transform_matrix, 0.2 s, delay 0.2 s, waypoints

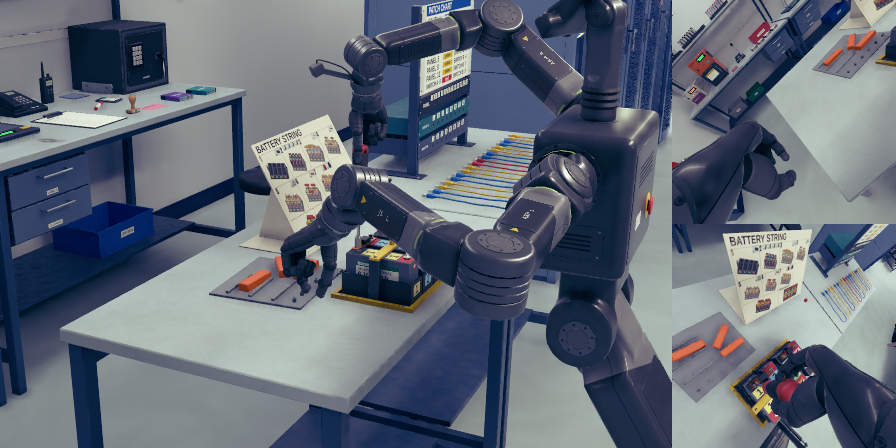R 496 -91 308, -8 29 -95, 28 -91 -30, 26, tips 14 26 124, 24 64 125, 6 71 125, -11 43 56, -22 42 51. L 366 372 201, 0 0 -100, -99 17 0, 6, tips 16 -32 124, 16 -62 126, 6 -43 74, -10 -40 66, -22 -39 59. Base. Camera -306 1658 792, 42 -85 -31, -90 -44 0
right matrix: 0.958 0.277 -0.081 0.496 0.288 -0.912 0.292 -0.091 0.007 -0.303 -0.953 0.308; gripper: 0.026; thumb: 0.014 0.026 0.124; index: 0.024 0.064 0.125; middle: 0.006 0.071 0.125; ring: -0.011 0.043 0.056; little: -0.022 0.042 0.051
left matrix: -0.166 -0.986 -0.003 0.366 -0.986 0.166 -0.003 0.372 0.004 0.003 -1.000 0.201; gripper: 0.006; thumb: 0.016 -0.032 0.124; index: 0.016 -0.062 0.126; middle: 0.006 -0.043 0.074; ring: -0.010 -0.040 0.066; little: -0.022 -0.039 0.059
base: 0.000 0.000 0.000

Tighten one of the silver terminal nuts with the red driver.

right matrix: 0.747 0.634 -0.201 0.497 0.665 -0.712 0.226 -0.091 0.000 -0.302 -0.953 0.307; gripper: 0.031; thumb: 0.013 0.023 0.124; index: 0.024 0.067 0.125; middle: 0.006 0.074 0.125; ring: -0.010 0.043 0.056; little: -0.021 0.040 0.052
left matrix: -0.166 -0.986 -0.004 0.367 -0.986 0.166 -0.004 0.372 0.004 0.003 -1.000 0.201; gripper: 0.005; thumb: 0.015 -0.032 0.124; little: -0.021 -0.039 0.059
